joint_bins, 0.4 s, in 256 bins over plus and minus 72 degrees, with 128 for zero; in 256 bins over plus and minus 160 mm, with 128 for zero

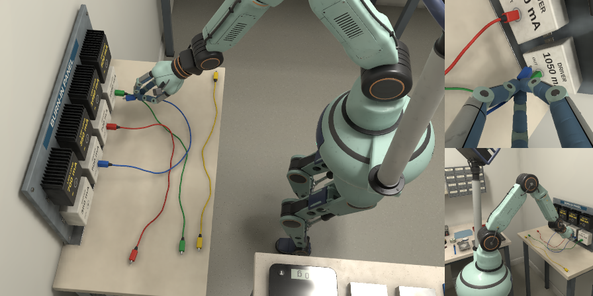R joints -6 29 116 -23 -21 73, 600 104 110, 70 22 -67, 59 -72 37, 0, tips 0 -5 147, 7 4 147, -5 5 148. Torso joints 291. Base. Camera 235 813 1147, 9 -50 -86, -97 -23 4

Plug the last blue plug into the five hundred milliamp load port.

128 113 137 149 123 115 8 128 131 126 125 126 125 132 126 125 128 128 128 128
